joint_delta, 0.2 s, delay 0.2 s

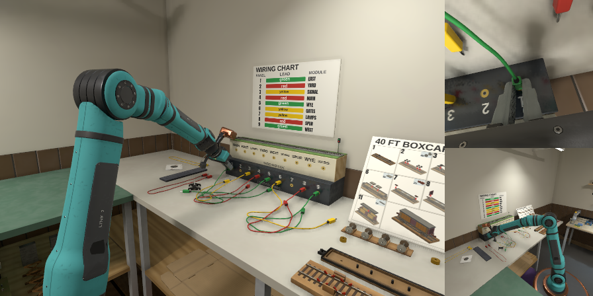R joints 10 12 104 -39 26 52, 870 -203 52, 60 -38 -70, 54 84 0, 11. Camera -335 -447 417, 95 22 -21, 22 -97 0

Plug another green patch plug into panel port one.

R503508489509502489489
